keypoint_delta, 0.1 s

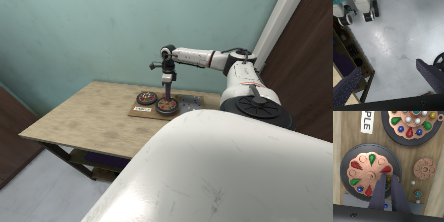R 10 415 572, 0 100 0, 15 0 99, 12. L -453 27 -183, 0 100 0, -49 0 -87, 128. Base. Head -61 43. Camera 482, 0 68 73, 100 0 0

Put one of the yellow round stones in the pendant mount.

R500502500498500485502500515 B500500500
